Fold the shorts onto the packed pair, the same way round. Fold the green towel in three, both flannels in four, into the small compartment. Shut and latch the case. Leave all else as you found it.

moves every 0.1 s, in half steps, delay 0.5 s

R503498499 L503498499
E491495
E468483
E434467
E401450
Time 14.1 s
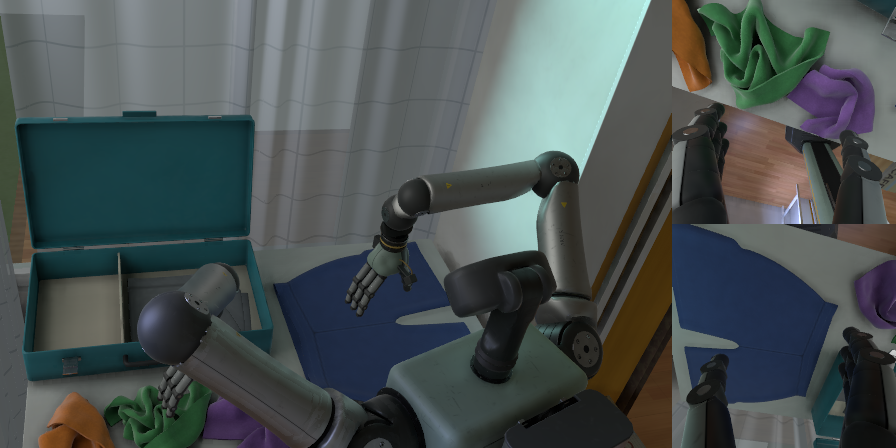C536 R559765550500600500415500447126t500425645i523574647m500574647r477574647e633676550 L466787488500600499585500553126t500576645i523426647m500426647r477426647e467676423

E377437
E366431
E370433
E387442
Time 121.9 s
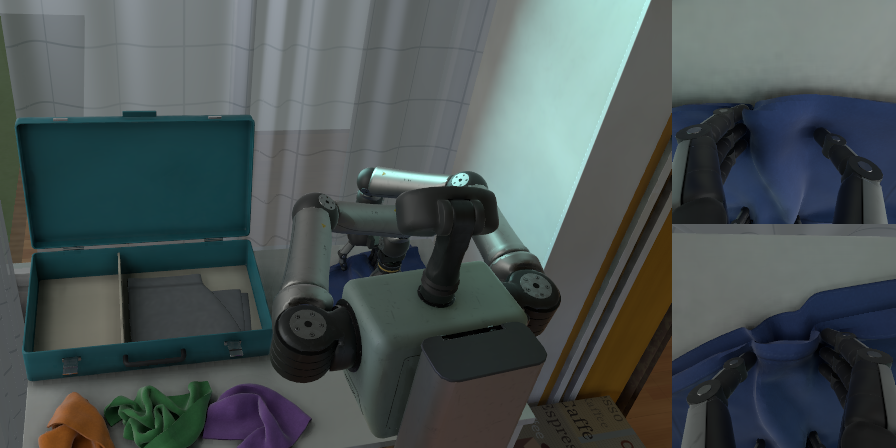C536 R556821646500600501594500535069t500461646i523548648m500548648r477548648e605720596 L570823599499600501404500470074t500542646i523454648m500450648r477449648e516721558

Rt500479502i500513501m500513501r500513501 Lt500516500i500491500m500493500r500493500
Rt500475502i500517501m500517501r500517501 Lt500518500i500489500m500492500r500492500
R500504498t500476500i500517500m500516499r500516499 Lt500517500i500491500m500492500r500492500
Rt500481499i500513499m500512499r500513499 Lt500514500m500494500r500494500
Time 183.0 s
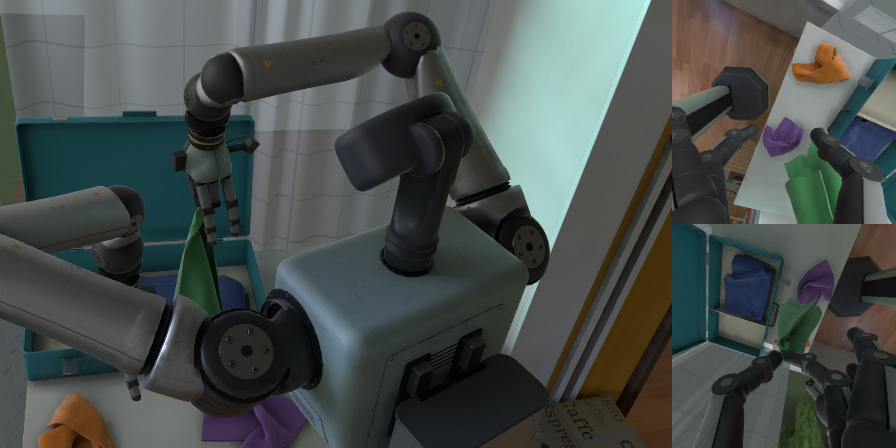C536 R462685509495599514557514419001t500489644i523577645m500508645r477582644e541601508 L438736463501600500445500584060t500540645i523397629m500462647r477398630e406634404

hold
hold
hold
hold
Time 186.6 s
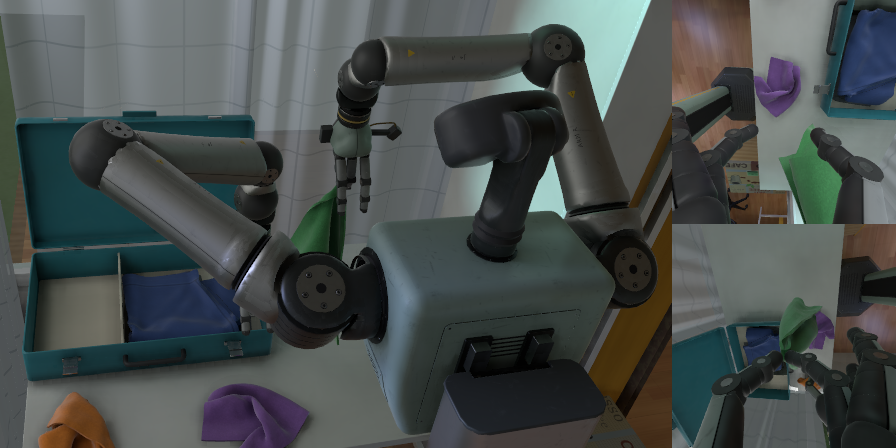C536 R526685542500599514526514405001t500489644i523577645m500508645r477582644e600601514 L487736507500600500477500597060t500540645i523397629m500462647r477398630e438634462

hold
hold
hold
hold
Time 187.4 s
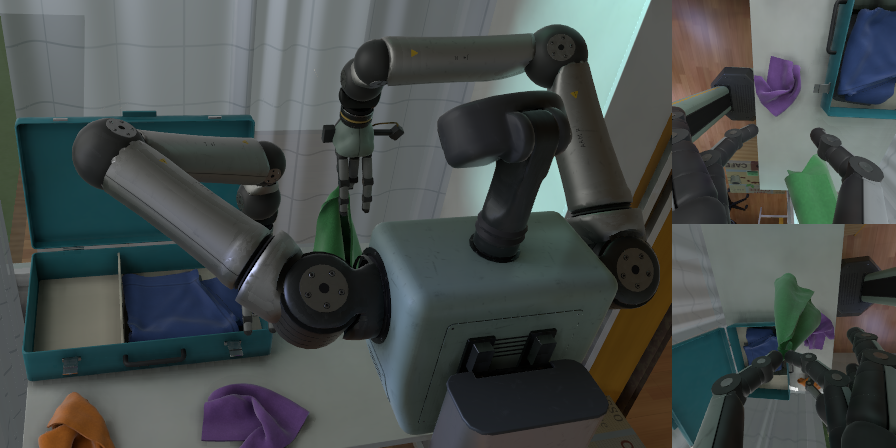C536 R527685542500599514526514405001t500489644i523577645m500508645r477582644e600601514 L487736507500600500477500597060t500540645i523397629m500462647r477398630e438634462

hold
hold
hold
hold
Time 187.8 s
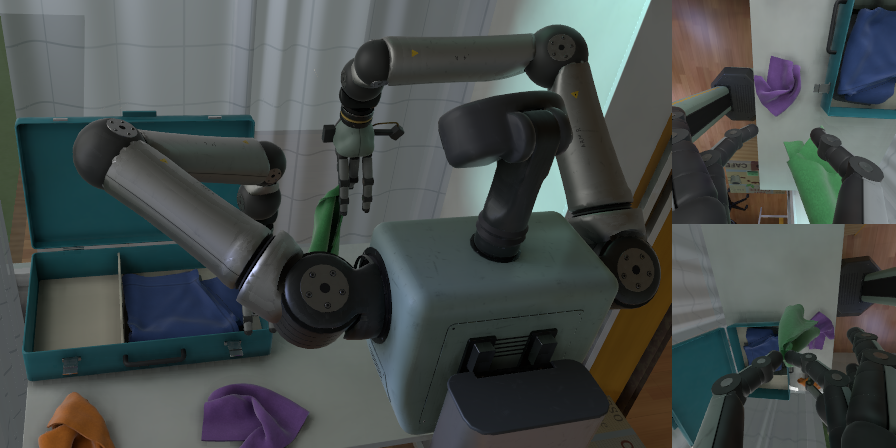C536 R526685542500599514526514405001t500489644i523577645m500508645r477582644e600601514 L487736507500600500477500597060t500540645i523397629m500462647r477398630e438634462

hold
hold
hold
hold
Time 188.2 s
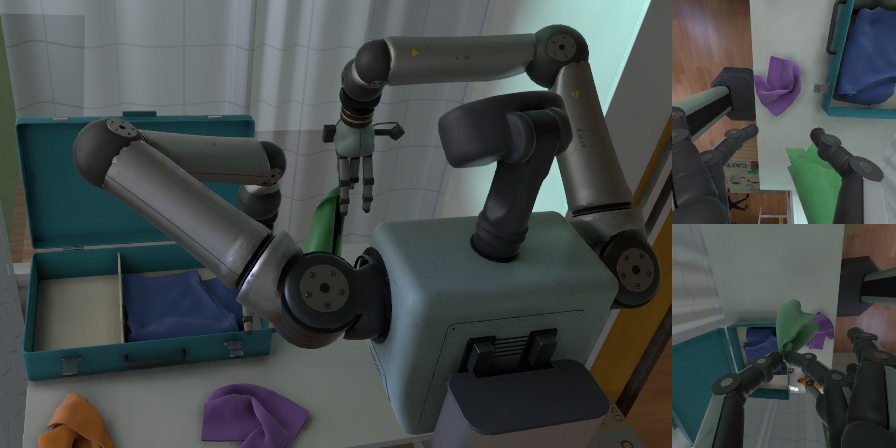C536 R527685542500599514526514405001t500489644i523577645m500508645r477582644e600601514 L488736507500600500477500597060t500540645i523397629m500462647r477398630e438634462

hold
hold
hold
hold
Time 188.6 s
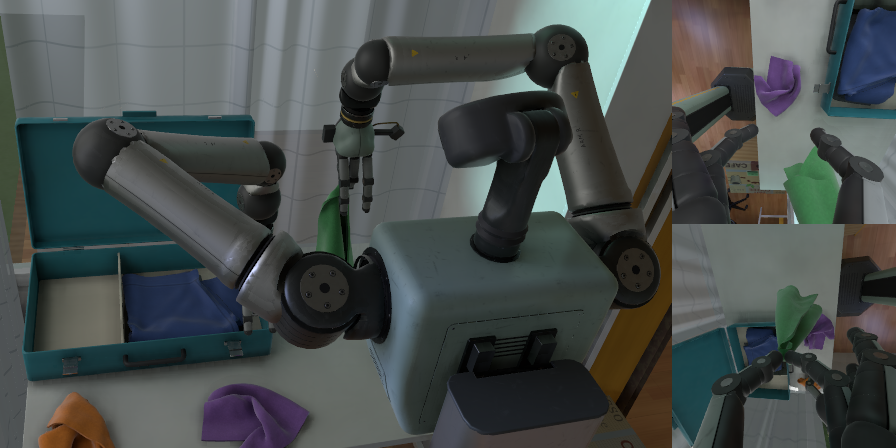C536 R527685542500599514526514405001t500489644i523577645m500508645r477582644e600601514 L487736507500600500477500597060t500540645i523397629m500462647r477398630e438634462

hold
hold
hold
hold
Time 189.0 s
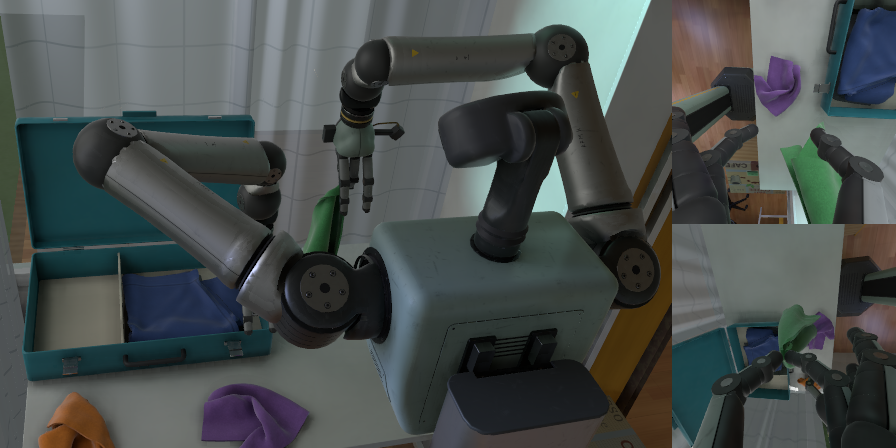C536 R527685542500599514526514405001t500489644i523577645m500508645r477582644e600601514 L488736507500600500477500597060t500540645i523397629m500462647r477398630e438634462

hold
hold
hold
hold
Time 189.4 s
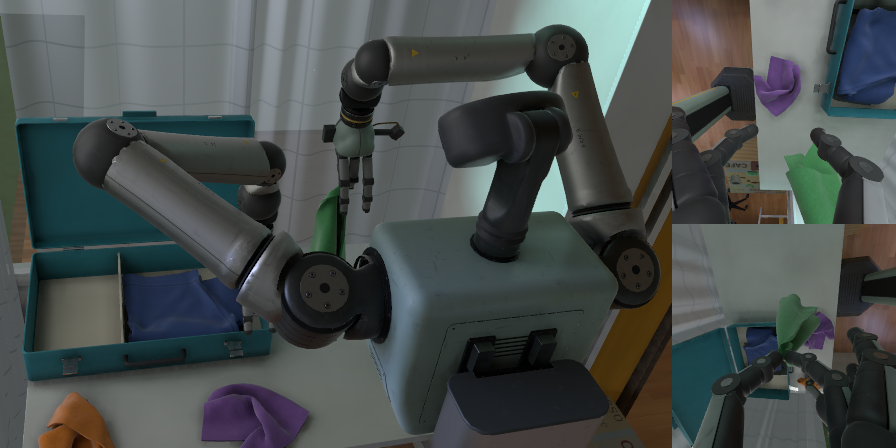C536 R527685542500599514526514405001t500489644i523577645m500508645r477582644e600601514 L487736507500600500477500597060t500540645i523397629m500462647r477398630e438634462

hold
hold
hold
hold
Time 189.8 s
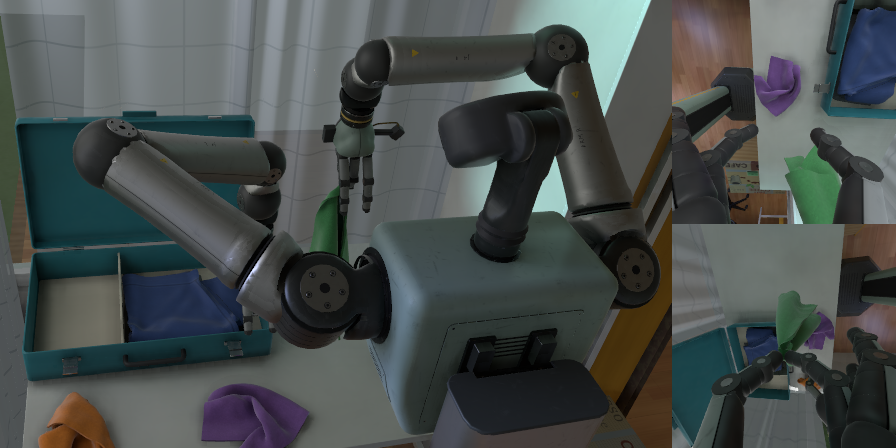C536 R527685542500599514526514405001t500489644i523577645m500508645r477582644e600601514 L488736507500600500477500597060t500540645i523397629m500462647r477398630e438634462

hold
hold
hold
hold
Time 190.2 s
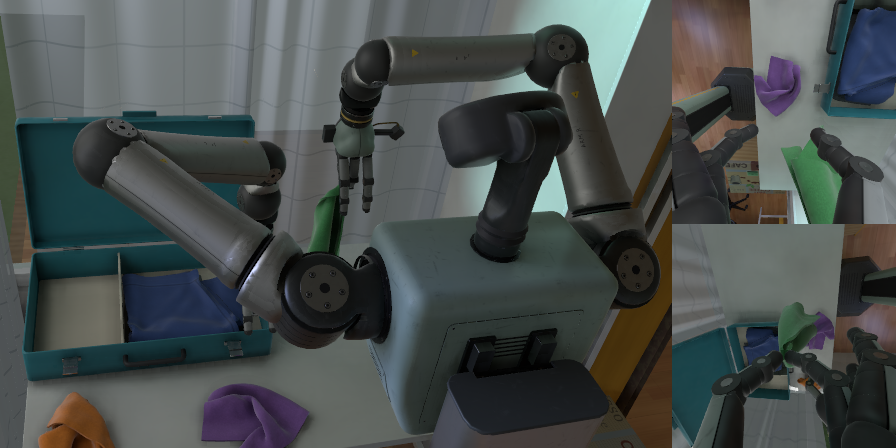C536 R527685542500599514526514405001t500489644i523577645m500508645r477582644e600601514 L487736507500600500477500597060t500540645i523397629m500462647r477398630e438634462

hold
hold
hold
hold
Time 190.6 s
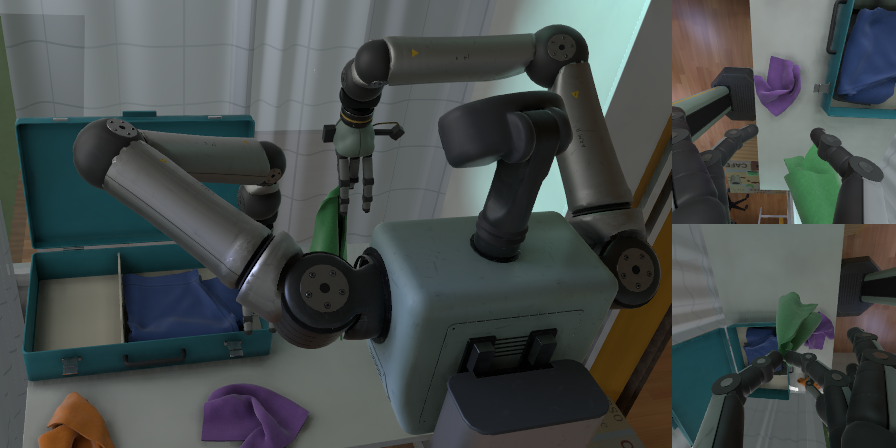C536 R527685542500599514526514405001t500489644i523577645m500508645r477582644e600601514 L487736507500600500477500597060t500540645i523397629m500462647r477398630e438634462

hold
hold
hold
hold
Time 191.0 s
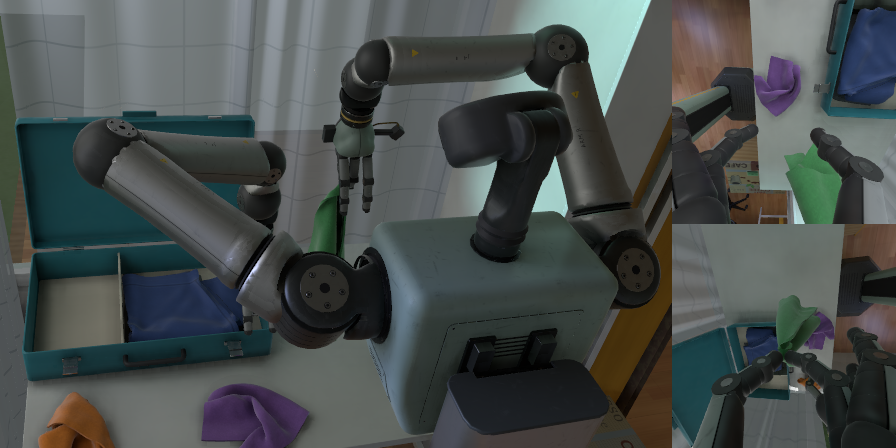C536 R527685542500599514526514405001t500489644i523577645m500508645r477582644e600601514 L487736507500600500477500597060t500540645i523397629m500462647r477398630e438634462

hold
hold
hold
hold
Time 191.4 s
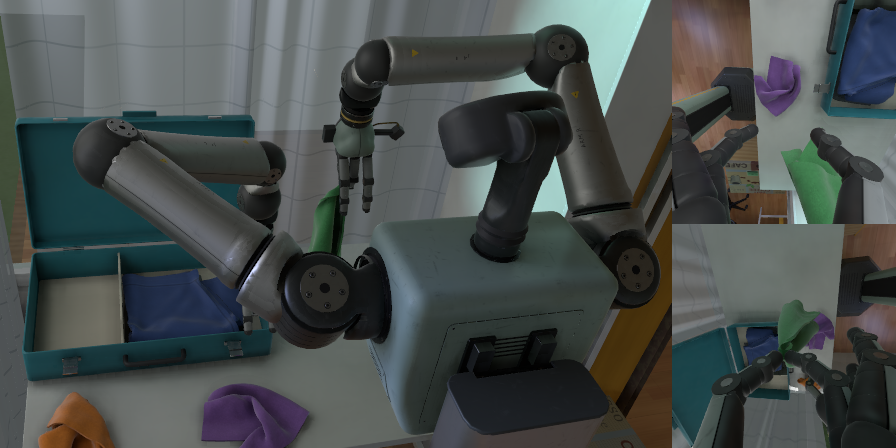C536 R527685542500599514526514405001t500489644i523577645m500508645r477582644e600601514 L487736507500600500477500597060t500540645i523397629m500462647r477398630e438634462

hold
hold
hold
hold
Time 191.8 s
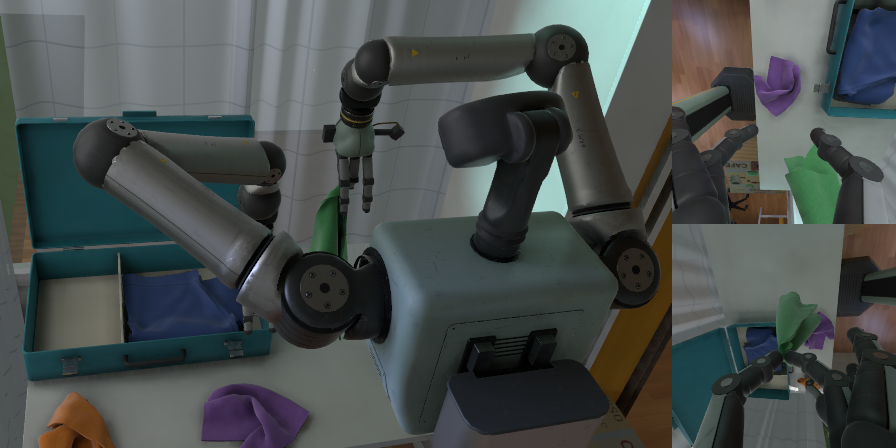C536 R527685542500599514526514405001t500489644i523577645m500508645r477582644e600601514 L487736507500600500477500597060t500540645i523397629m500462647r477398630e438634462

hold
hold
hold
hold
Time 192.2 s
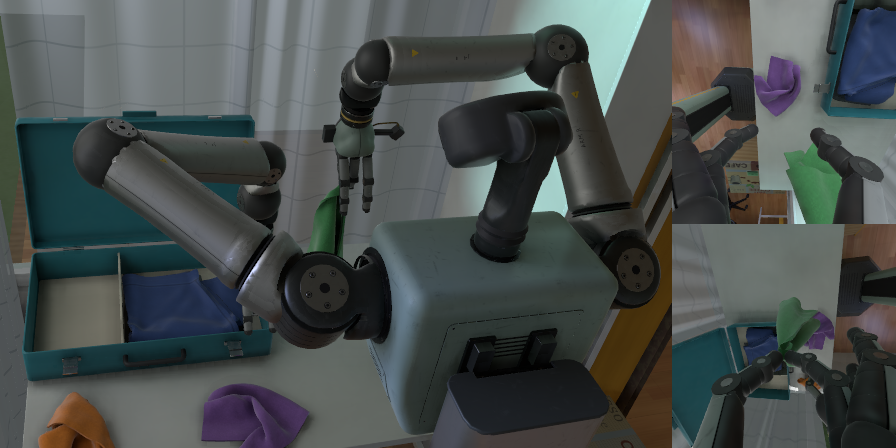C536 R527685542500599514526514405001t500489644i523577645m500508645r477582644e600601514 L487736507500600500477500597060t500540645i523397629m500462647r477398630e438634462

hold
hold
hold
hold
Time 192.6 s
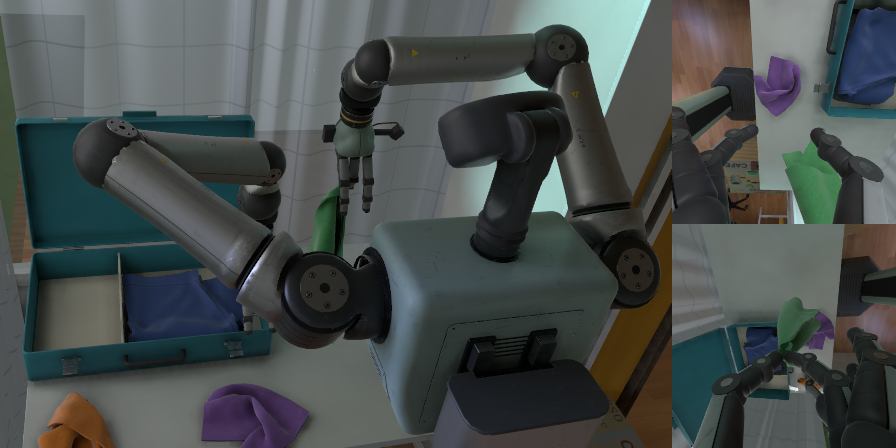C536 R527685542500599514526514405001t500489644i523577645m500508645r477582644e600601514 L487736507500600500477500597060t500540645i523397629m500462647r477398630e438634462

hold
hold
hold
hold
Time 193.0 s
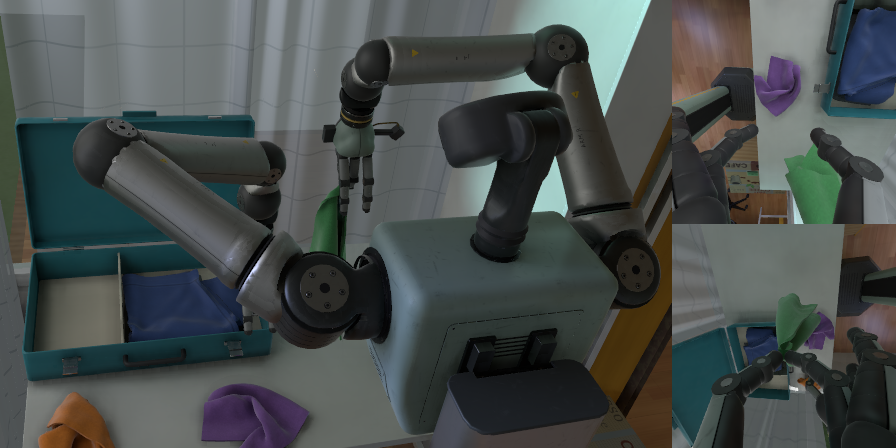C536 R527685542500599514526514405001t500489644i523577645m500508645r477582644e600601514 L487736507500600500477500597060t500540645i523397629m500462647r477398630e438634462

hold
hold
hold
hold
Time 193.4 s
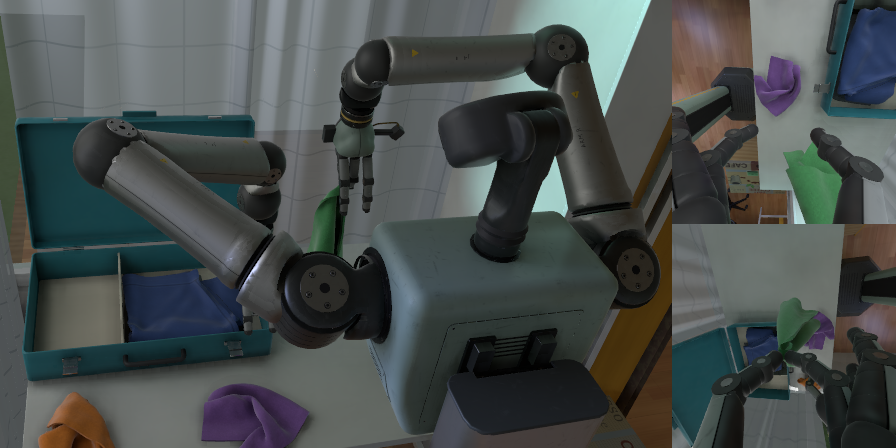C536 R527685542500599514526514405001t500489644i523577645m500508645r477582644e600601514 L487736507500600500477500597060t500540645i523397629m500462647r477398630e438634462

hold
hold
hold
hold
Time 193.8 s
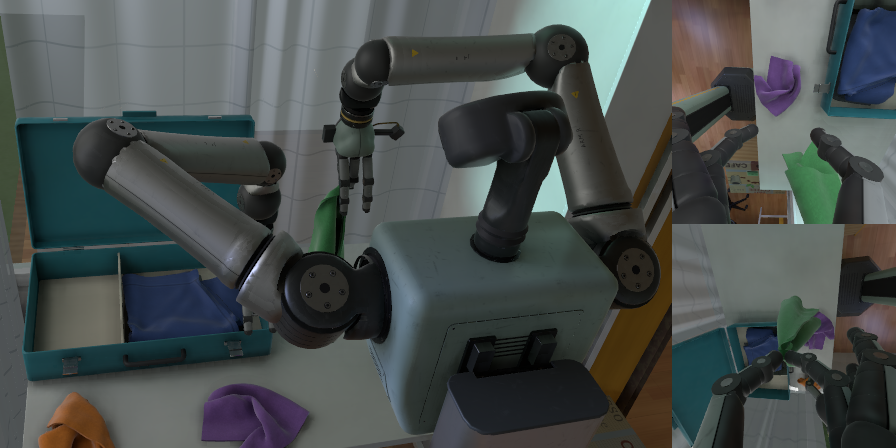C536 R527685542500599514526514405001t500489644i523577645m500508645r477582644e600601514 L487736507500600500477500597060t500540645i523397629m500462647r477398630e438634462

hold
hold
hold
hold
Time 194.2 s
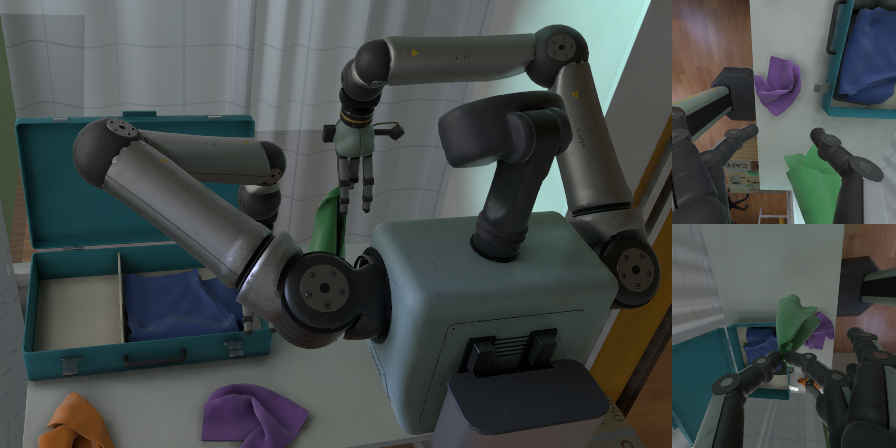C536 R527685542500599514526514405001t500489644i523577645m500508645r477582644e600601514 L487736507500600500477500597060t500540645i523397629m500462647r477398630e438634462

hold
hold
hold
hold
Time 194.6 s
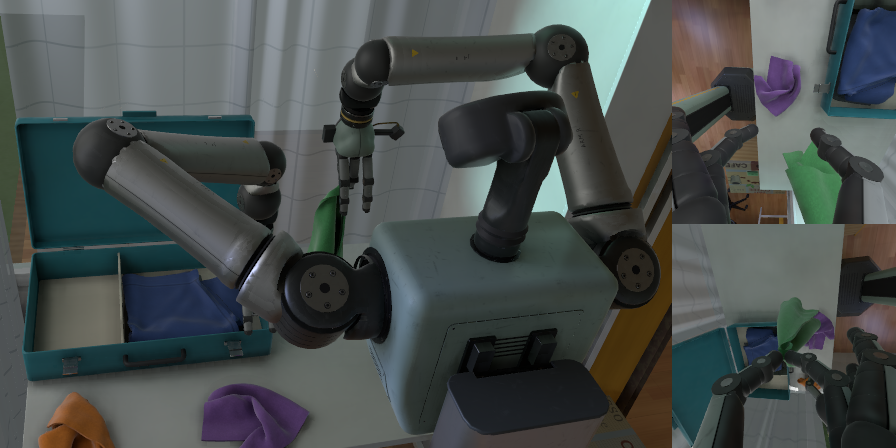C536 R527685542500599514526514405001t500489644i523577645m500508645r477582644e600601514 L487736507500600500477500597060t500540645i523397629m500462647r477398630e438634462

hold
hold
hold
hold
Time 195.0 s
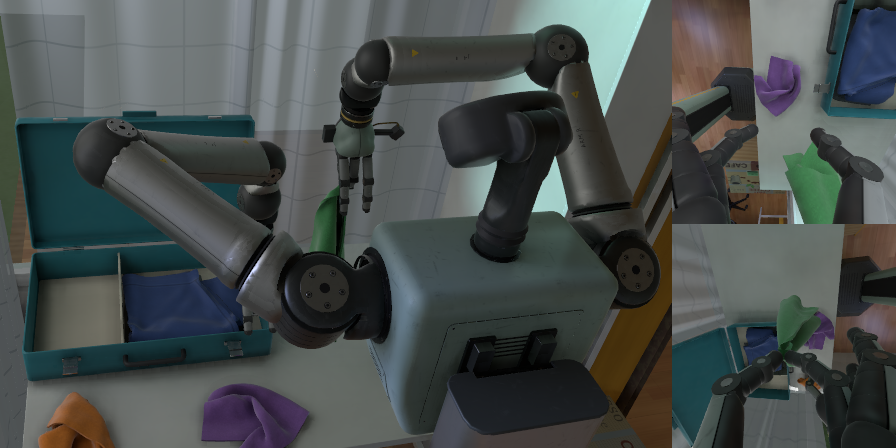C536 R527685542500599514526514405001t500489644i523577645m500508645r477582644e600601514 L487736507500600500477500597060t500540645i523397629m500462647r477398630e438634462

hold
hold
hold
hold
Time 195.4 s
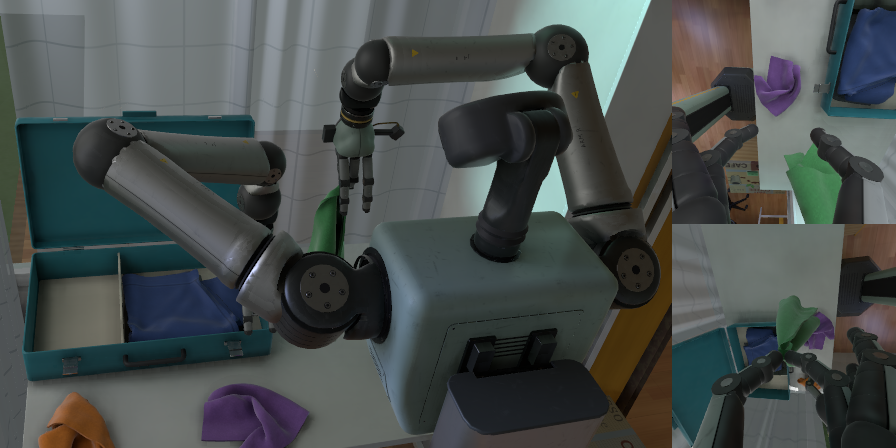C536 R527685542500599514526514405001t500489644i523577645m500508645r477582644e600601514 L487736507500600500477500597060t500540645i523397629m500462647r477398630e438634462

hold
hold
hold
hold
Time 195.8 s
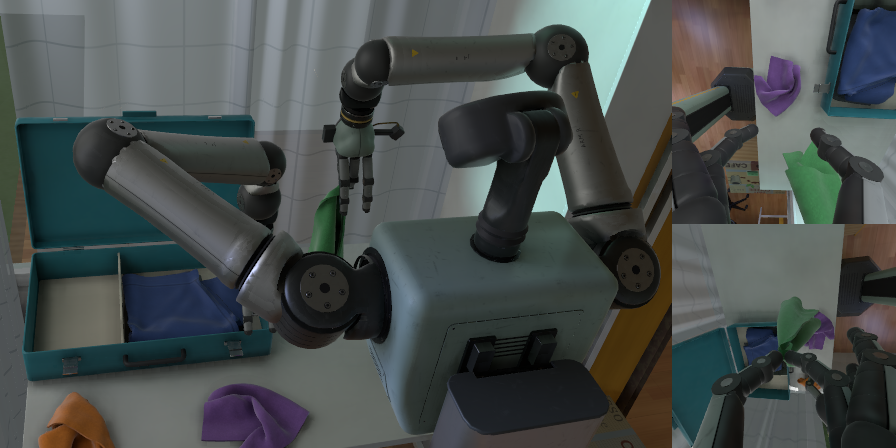C536 R527685542500599514526514405001t500489644i523577645m500508645r477582644e600601514 L487736507500600500477500597060t500540645i523397629m500462647r477398630e438634462

hold
hold
hold
hold
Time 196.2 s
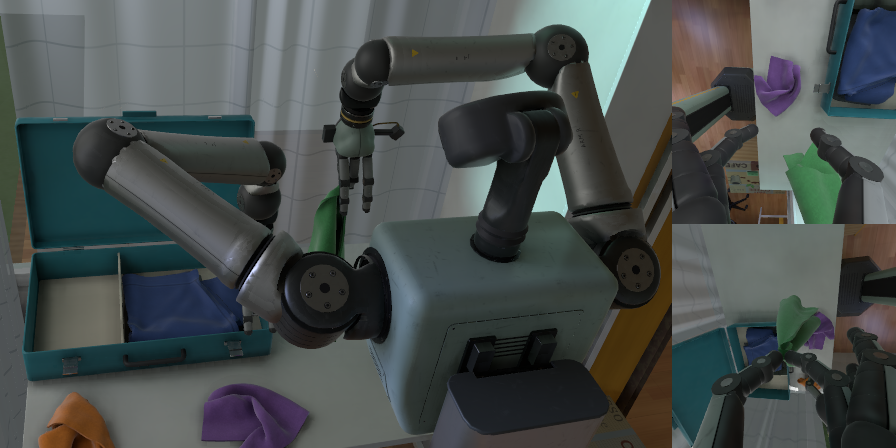C536 R527685542500599514526514405001t500489644i523577645m500508645r477582644e600601514 L487736507500600500477500597060t500540645i523397629m500462647r477398630e438634462

hold
hold
hold
hold
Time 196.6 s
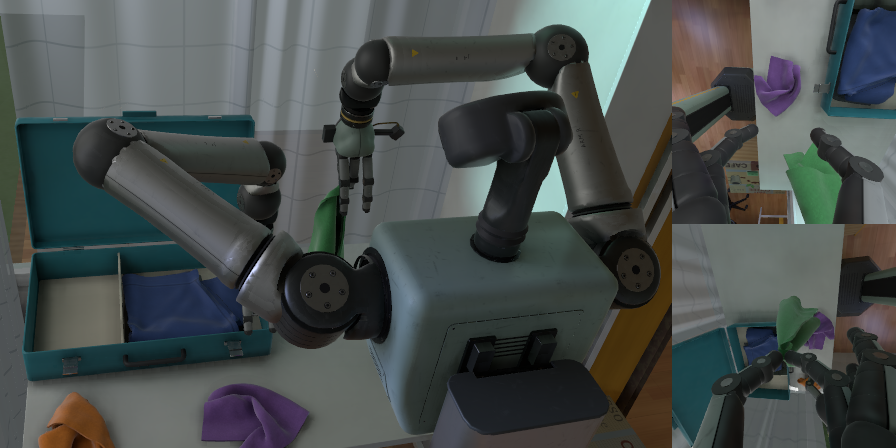C536 R527685542500599514526514405001t500489644i523577645m500508645r477582644e600601514 L487736507500600500477500597060t500540645i523397629m500462647r477398630e438634462

hold
hold
hold
hold
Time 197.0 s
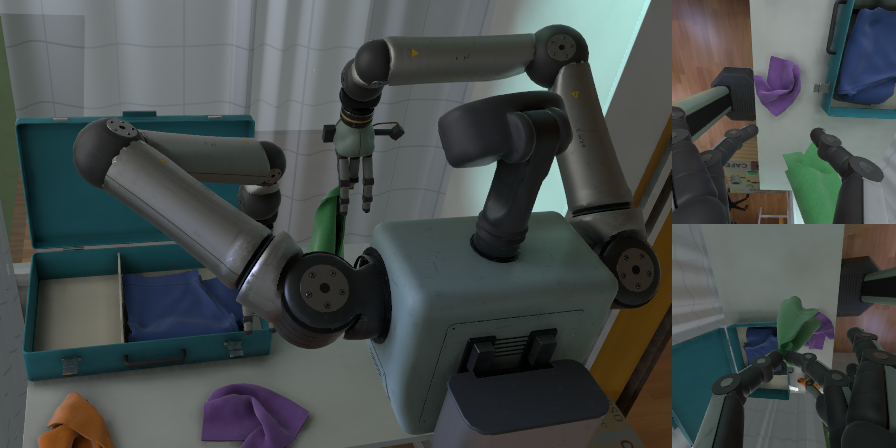C536 R527685542500599514526514405001t500489644i523577645m500508645r477582644e600601514 L487736507500600500477500597060t500540645i523397629m500462647r477398630e438634462

hold
hold
hold
hold
hold
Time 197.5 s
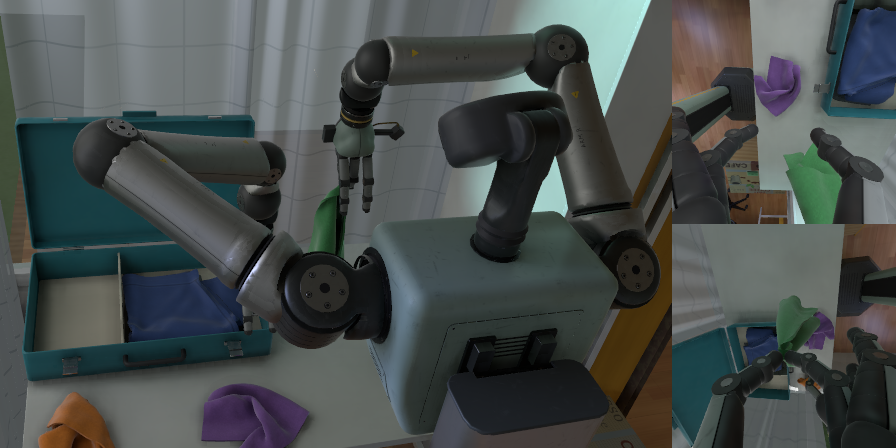C536 R527685542500599514526514405001t500489644i523577645m500508645r477582644e600601514 L487736507500600500477500597060t500540645i523397629m500462647r477398630e438634462

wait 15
R504498500 L505498498499502502500m500501500r500499499
R504498502 L506500501501504503500t500499500
R505498504 L510502503501506503500t500494499i500502502m500509499r500501500
R506498505 L510504503500508504500t500499500i500501500m500501500r500499499
R505498507 L512506503501510507500t500497500m500504500
R506498510 L515508505501514507500t500500501i500499499m500497500r500496496
R506498510 L517508506501516507500t500499500m500498500
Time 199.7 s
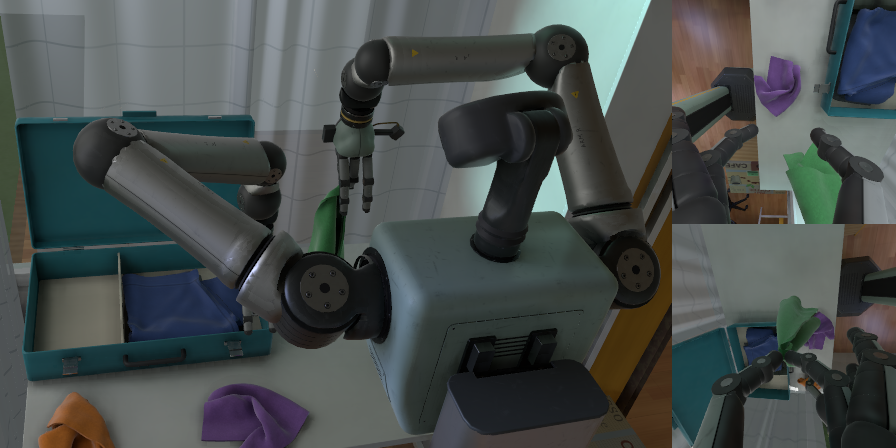C536 R527685542500599514526514405001t500489644i523577645m500508645r477582644e600601514 L488736507500600500478500597060t500540645i523397629m500462647r477398630e438634462

R507498512 L518510509502516510500t500501500i500499500r500496496
R507500517 L520512510501518512500t500500499
R508500520 L523514511501522512500r500496496
R508498520 L525514512501524512500
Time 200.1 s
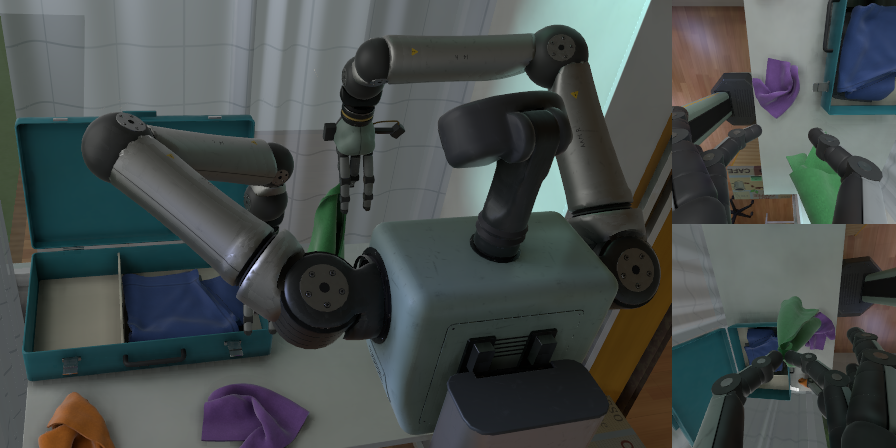C536 R527685544500599514526514404001t500489644i523577645m500508645r477582644e600601514 L489737508496600501483499599054t500538645i523399630m500466646r477401632e441633466

R508498520 L527514513502526514500
R508498521 L530516512502526514500
R508498521 L531516515502526514500
R508498521 L531516515502526514500
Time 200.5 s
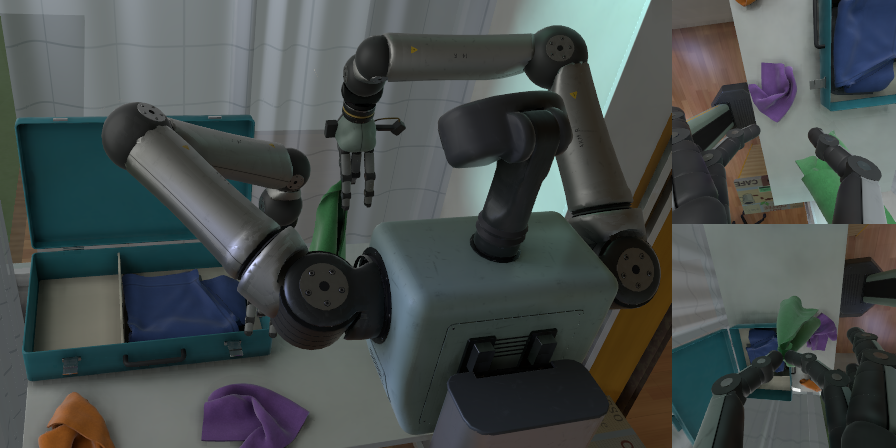C536 R528685547500599514526514405001t500489644i523577645m500508645r477582644e601601515 L492740510490599502496497600055t500538645i523397629m500465646r477401632e446633474

R508498521 L531516515502526514500e559504548
R509498522 L531518515502526514500e562504545
R510498520 L531516515502526514500
R508498520 L533516514506526514500
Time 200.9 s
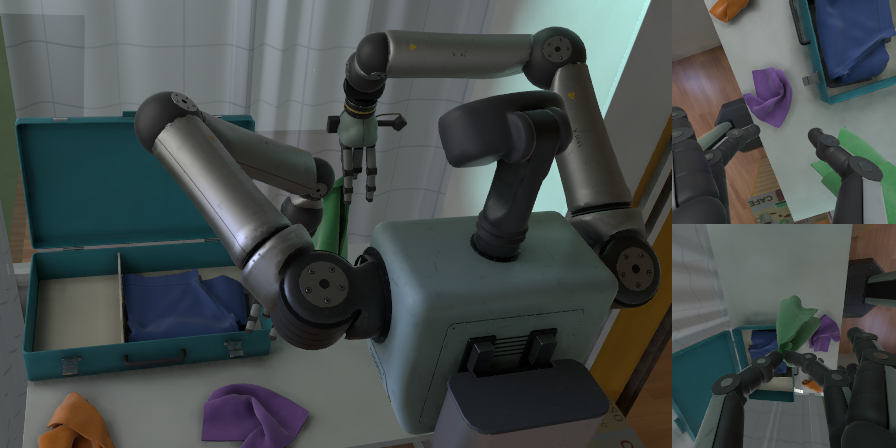C536 R529685552500599514526514405001t500489644i523577645m500508645r477582644e600602516 L497743513481598506515497599055t500537644i523397629m500465646r477401632e455633485

R508498521 L532516516510526511500
R508500521 L532518516512526512500
R506498520 L533518514512524512500
R508498521 L533516514512524512500
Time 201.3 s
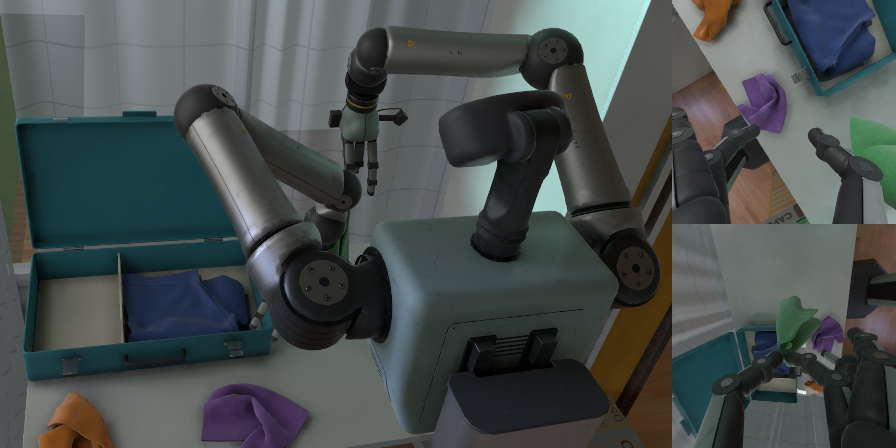C536 R530685558500599514526514405001t500489644i523577645m500508645r477582644e600603516 L503747517472595512535499594055t500537644i523397629m500465646r477401632e468633495

R508498521 L535516515511526510500
R508498521 L535518515511526510500e570508520
R508498521 L534518516512524512500e586500519
R508498521 L536516517512524512500e575508516
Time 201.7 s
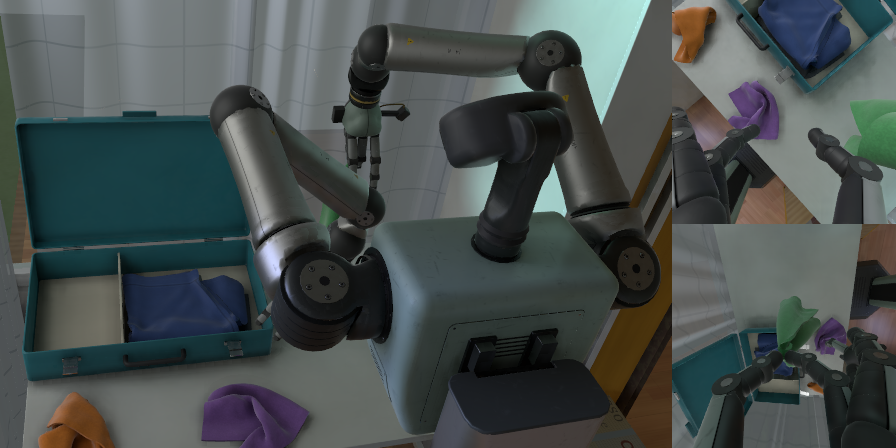C536 R531685563499599514526514405001t500489644i523577645m500508645r477582644e599604517 L509751522466591523553498585055t500537644i523397629m500465646r477401632e481636503

R506500520 L538516518513526511500e563522512
R506500520 L535516519513526511500
R504500520 L534518521512526512500
R505498522 L536518522512526512500e539540507
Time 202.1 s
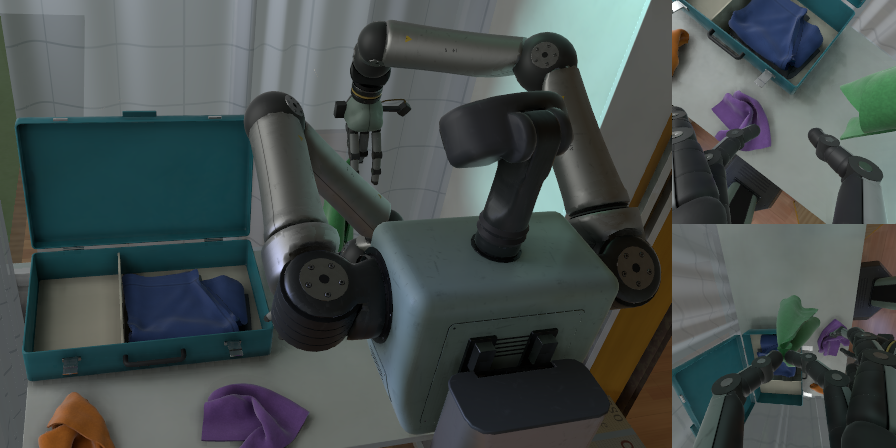C536 R532685568499599514526514405001t500489644i523577645m500508645r477582644e598605518 L516755526465586537568497573055t500537644i523397629m500465646r477401632e495639508

R506498520 L536518522511524510500
R506498520 L537516524512522508500
R506498520 L535516528513520506500e519534502
R507498519 L533516529511518505500e505536503
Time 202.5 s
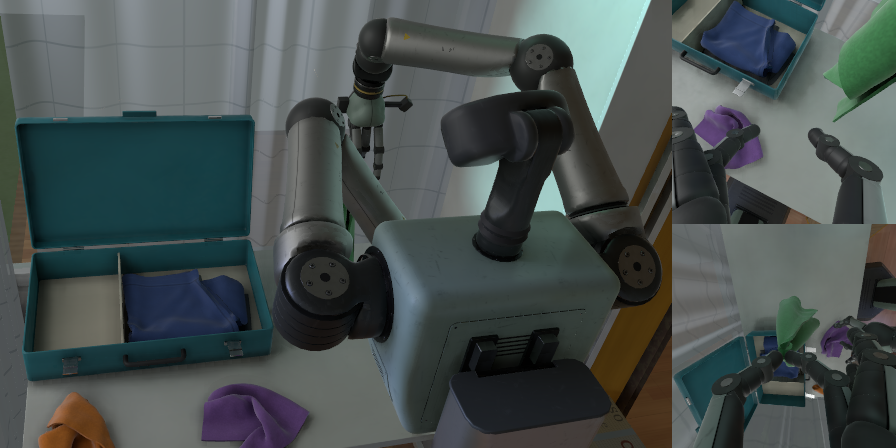C536 R533685573499599514526514405001t500489644i523577645m500508645r477582644e597607518 L524759531466579551581497558055t500537644i523397629m500465646r477401632e510643511

R506498516 L530514530510516503500e496536505
R504498515 L527512531510514503500e485536504
R503500512e484510501 L524510529508512502500e474536503
R503498512 L521510526506512501500e469532501
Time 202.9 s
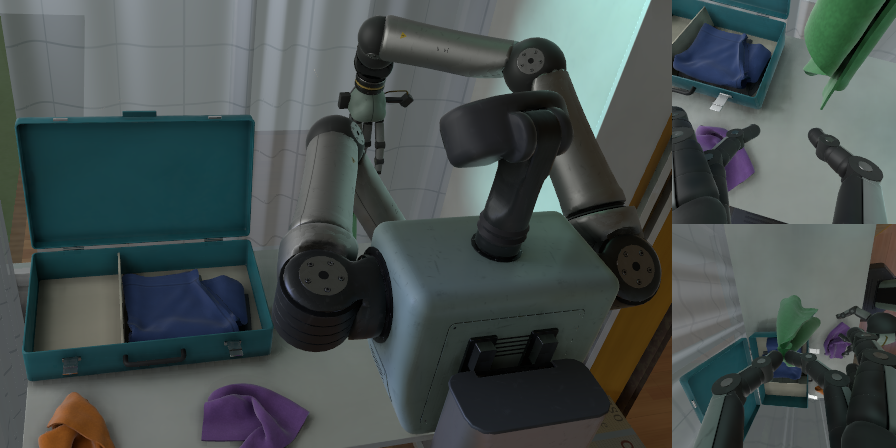C536 R534685579499599514526514405001t500489644i523577645m500508645r477582644e595609519 L532763537471572563591500542055t500537644i523397629m500465646r477401632e519650512

R503500508 L519508520506510501500e471532501
R504494506 L516502519506508501500e475522501
R504500502 L512504512504508502500e480516499
R504498502 L510502507504506502500e484512501
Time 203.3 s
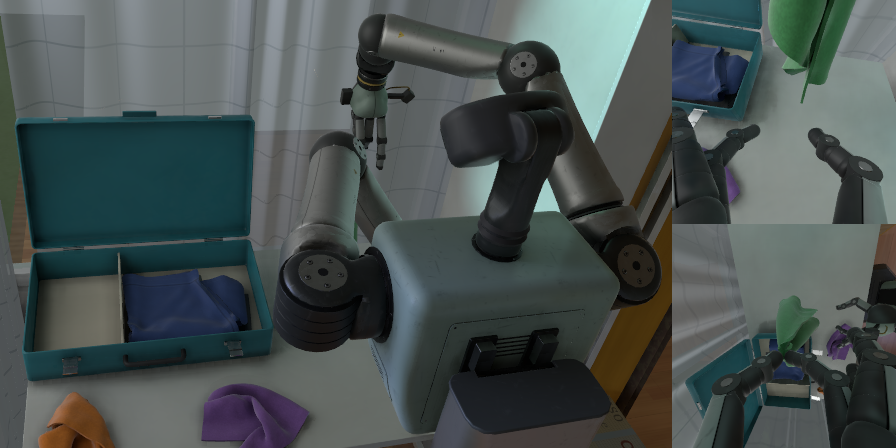C536 R535685583499599514526514405001t500489644i523577645m500508645r477582644e593610520 L539766543476567570595500532055t500537644i523397629m500465646r477401632e520658512

R502498501 L509502504e487512500
L504500502
hold
R502498496
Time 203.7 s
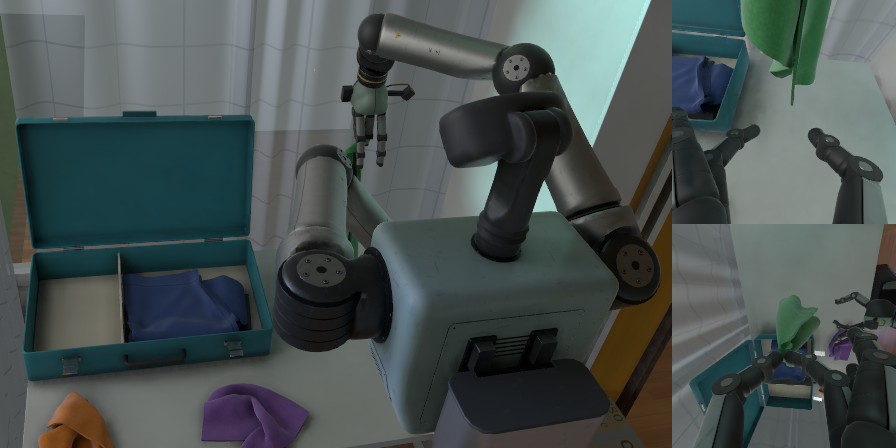C536 R535685586499599514527514405001t500489644i523577645m500508645r477582644e591611519 L543768549481563575597500524055t500537644i523397629m500465646r477401632e515665513

hold
hold
hold
hold
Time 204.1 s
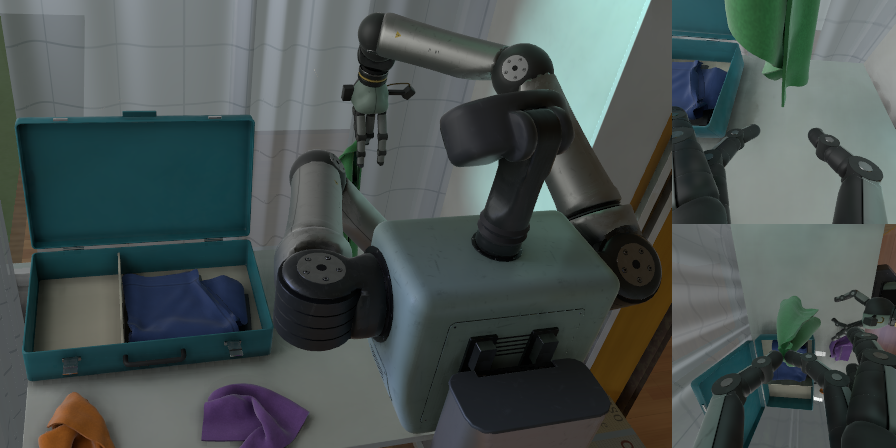C536 R536685587499599514526514405001t500489644i523577645m500508645r477582644e591612519 L545769551483562577598501521055t500537644i523397629m500465646r477401632e513668512

L498500504t500497500m500503500r500496497e487502500
L497502512t500495500m500505500e475506501
L495502520e467508500
L492502527501502498500t500496500m500505500e460504496
L492502531t500496500m500504500e460504496
Re490506502 L492502530m500505499e465506494
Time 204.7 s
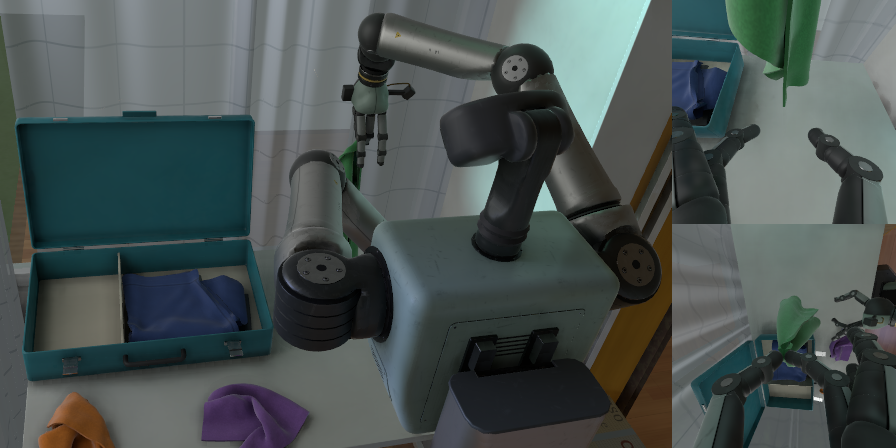C536 R536685587499599515526514405001t500489644i523577645m500508645r477582644e591612519 L545769551483562577598500521055t500537644i523397629m500465646r477401632e513668512

L493504528t500488498i500503502m500518496r500503503e469506494
L492504530t500499500i500500499m500501500r500500499
L493504528t500494499i500501500m500507499r500501501
L492502530t500503501i500498498m500492502r500499499e492494498
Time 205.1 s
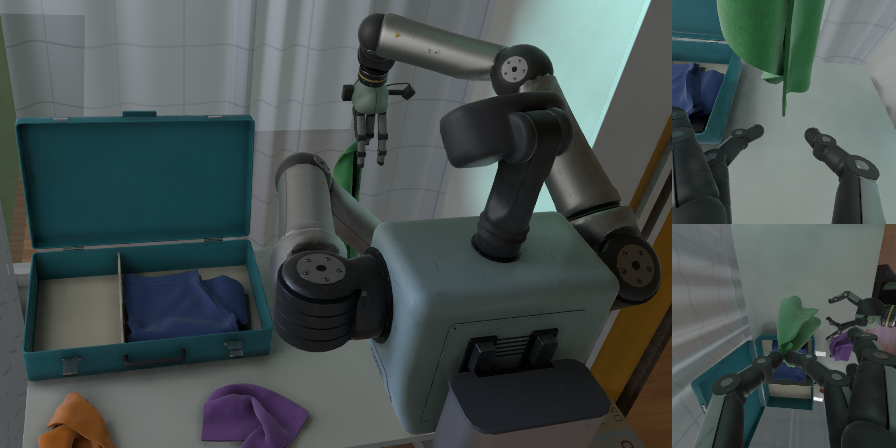C536 R536685587499599515526514405001t500489644i523577645m500508645r477582644e591612519 L544770557483562577598500521046t500533644i523397629m500470646r477398629e506669512

L494504526r500497497e486504498
L493502523i500499500r500498498e488504497
L494502517i500499500r500498498e495500497
L497500512502500501500r500497497
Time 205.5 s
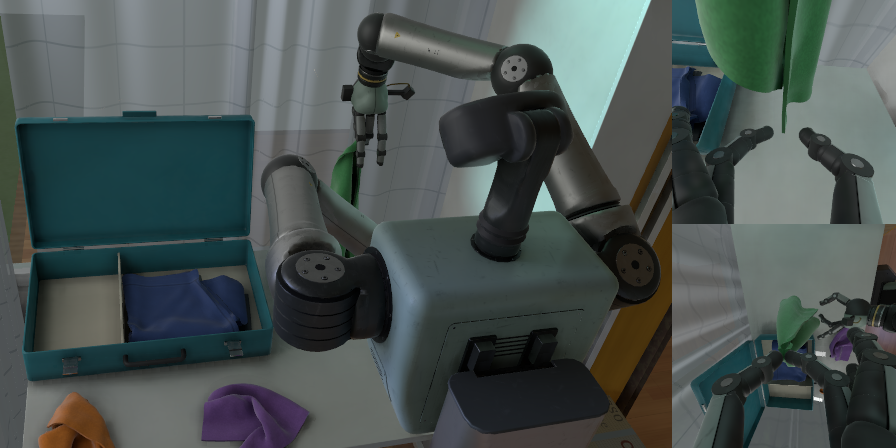C536 R536685587499599515526514405001t500489644i523577645m500508645r477582644e591612519 L542771564484562577598500521030t500527644i523399631m500479645r477399631e501671511

L500500504m500499500
hold
hold
hold
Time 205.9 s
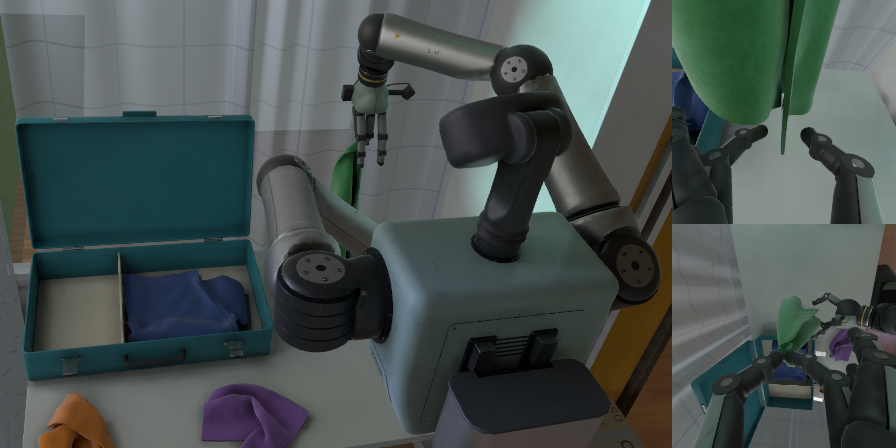C536 R536685587499599515526514405001t500489644i523577645m500508645r477582644e591612519 L540772570484562577598500521038t500529645i523397629m500473646r477400631e499671511

hold
hold
hold
hold
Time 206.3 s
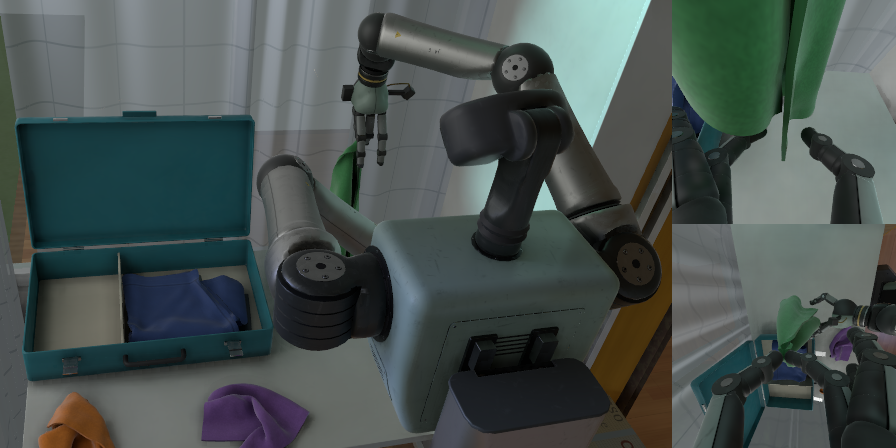C536 R536685587499599515526514405001t500489644i523577645m500508645r477582644e591612520 L540773571483561577598500521039t500529645i523397629m500472646r477400631e499671511

Lt500499500m500501500r500498498
Lt500498500m500504500
Lt500491498i500502502m500514496r500500499
Lt500498500i500501500m500502500r500497497
Lt500493499i500501501m500509498r500498498
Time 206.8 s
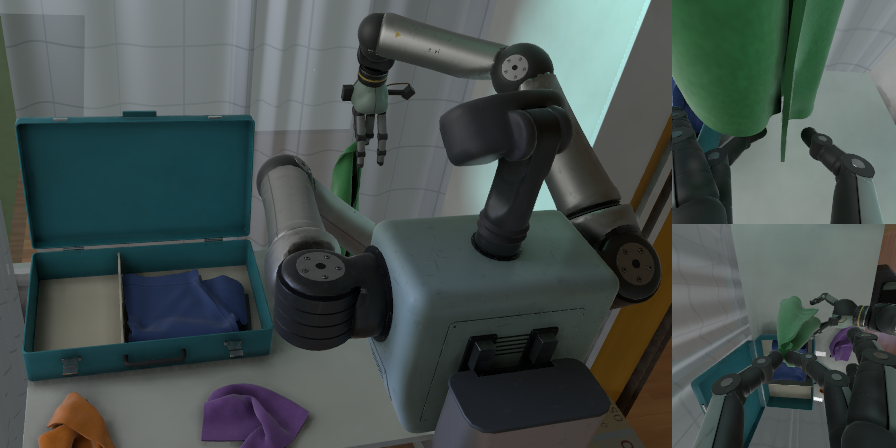C536 R536685587499599515526514405001t500489644i523577645m500508645r477582644e591612520 L540773571483561577598500521039t500529645i523397629m500472646r477400631e499671511

Lt500501501i500499499m500497502r500496496
Lt500499500m500502500
Lt500490498i500500499m500514496r500498498
Lt500498501i500498498m500500501r500495496
